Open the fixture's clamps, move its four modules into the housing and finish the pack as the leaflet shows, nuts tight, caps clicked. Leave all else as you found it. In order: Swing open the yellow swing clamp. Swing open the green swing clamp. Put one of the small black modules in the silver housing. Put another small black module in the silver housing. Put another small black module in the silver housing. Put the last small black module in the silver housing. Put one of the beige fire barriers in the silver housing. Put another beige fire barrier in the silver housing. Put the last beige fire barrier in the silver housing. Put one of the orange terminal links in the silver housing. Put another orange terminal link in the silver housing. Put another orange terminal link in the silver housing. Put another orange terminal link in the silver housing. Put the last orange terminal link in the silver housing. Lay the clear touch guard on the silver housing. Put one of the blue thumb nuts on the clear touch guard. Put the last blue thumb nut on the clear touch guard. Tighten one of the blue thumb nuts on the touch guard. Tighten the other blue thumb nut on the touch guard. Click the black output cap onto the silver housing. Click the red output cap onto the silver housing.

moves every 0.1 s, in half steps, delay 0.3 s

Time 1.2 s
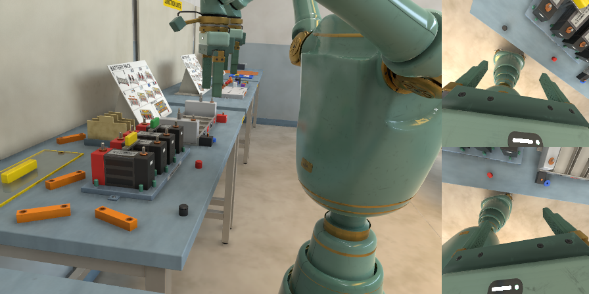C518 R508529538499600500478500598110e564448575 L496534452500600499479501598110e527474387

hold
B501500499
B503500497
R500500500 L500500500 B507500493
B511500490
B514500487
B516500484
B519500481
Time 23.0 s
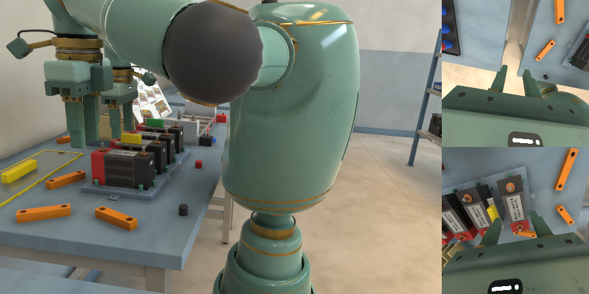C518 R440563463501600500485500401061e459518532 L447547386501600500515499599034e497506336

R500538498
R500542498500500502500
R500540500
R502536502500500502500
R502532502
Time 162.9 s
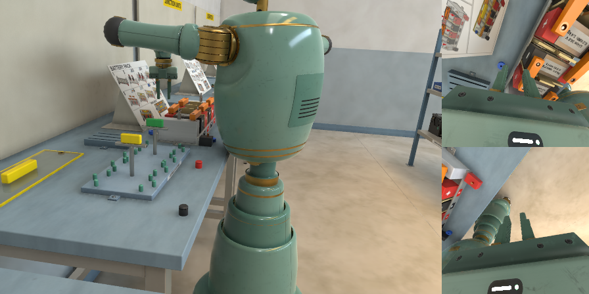C518 R544546676500600500565500576020e615505673 L443567603501600499600499508031e419503536

hold
hold
hold
hold
hold
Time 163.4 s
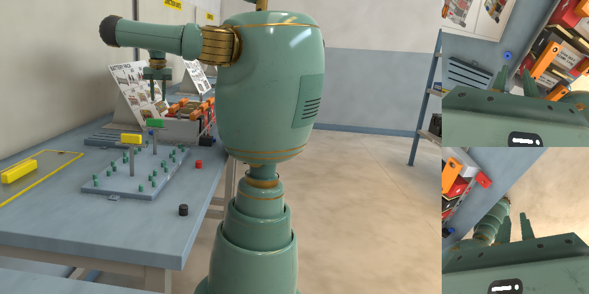C518 R540547674500600500563500578020e611505673 L441567598501600499599499511031e419503530

L485504476500502500500
L469508446
L453512420500504500500
L444514406500506500503
L441516399500506500500
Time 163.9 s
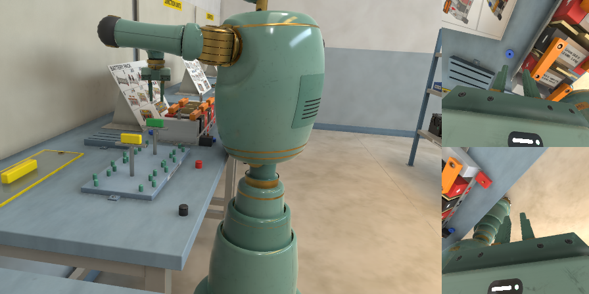C518 R540547674500600500563500578020e611505673 L437568593501600499600499510031e418503523

L439516397498506501500
L438516396498504501500
L438516396498504501500
L439516397498506501500
L438516396498506501500
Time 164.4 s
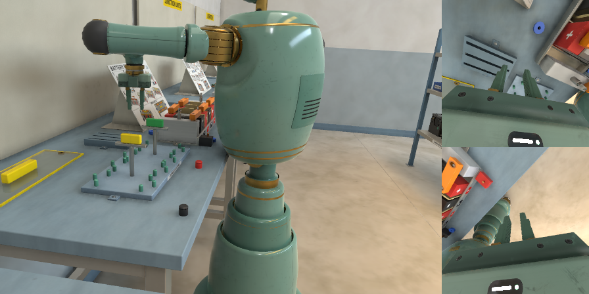C518 R540547674500600500563500578020e611505673 L421572565501600500600499505034e419508494

L438514396500506500500
L438516396500506500503
L439516397498506501500
L439516397498506501500
L439516397500504503500
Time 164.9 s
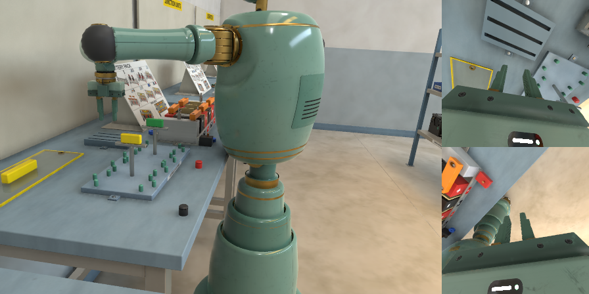C518 R540546674500600500563500578020e611505673 L404577537501600500600499499036e429511470

L439514397500504503500
L439514397498506501500
L439516397498506501503
L439516397500506503500
L439514397500506503500
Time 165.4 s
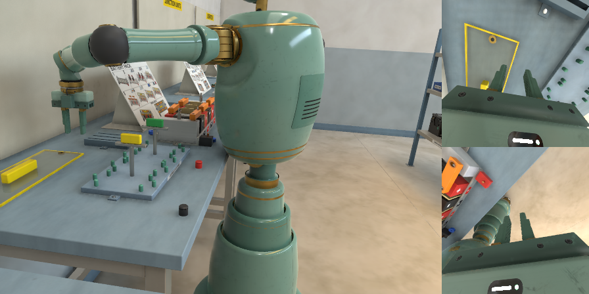C518 R540546674500600500563500578020e611505673 L387581508501600500600499493037e437511459

L439514400500506500500
L443514407500504500500
L454512424500504503500
L467508447
L483502473
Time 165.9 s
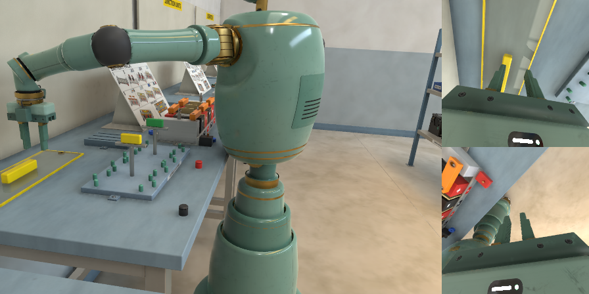C518 R540546674500600500563500578020e611505673 L371586480501600500599499488040e437512459

hold
L498500501
hold
L501504502
L502518506
